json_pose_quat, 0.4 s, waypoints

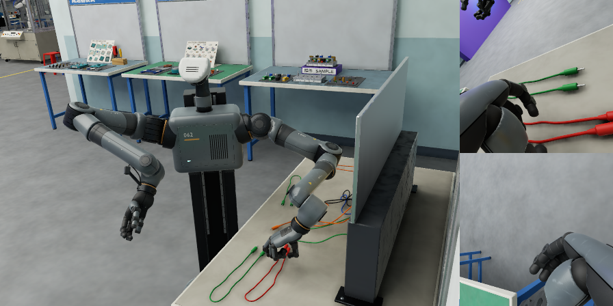R 543 -241 203, 97 4 -23, -17 -55 -82, 37, tips 17 20 124, 26 73 124, 6 74 125, -13 40 67. L 521 239 36, -1 0 -100, 0 100 0, 24, tips 17 -18 108, 26 -74 109, 6 -44 75, -13 -40 67. Base. Camera 1688 89 921, -92 0 -39, 3 100 -6
{"right": {"position": [0.543, -0.241, 0.203], "rotation": [0.308, -0.699, 0.360, -0.537], "gripper": 0.037, "thumb": [0.017, 0.020, 0.124], "index": [0.026, 0.073, 0.124], "middle": [0.006, 0.074, 0.125], "ring": [-0.013, 0.040, 0.067]}, "left": {"position": [0.521, 0.239, 0.036], "rotation": [0.003, 0.002, -1.000, -0.002], "gripper": 0.024, "thumb": [0.017, -0.018, 0.108], "index": [0.026, -0.074, 0.109], "middle": [0.006, -0.044, 0.075], "ring": [-0.013, -0.040, 0.067]}, "base": [0.000, 0.000, 0.000]}

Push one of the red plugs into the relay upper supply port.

{"right": {"position": [0.543, -0.240, 0.204], "gripper": 0.036, "middle": [0.006, 0.073, 0.125], "ring": [-0.013, 0.041, 0.068]}, "left": {"position": [0.512, 0.243, 0.025], "rotation": [0.003, 0.001, -1.000, -0.003], "gripper": 0.007, "thumb": [0.017, -0.030, 0.108], "index": [0.026, -0.065, 0.109], "middle": [0.006, -0.043, 0.075]}}
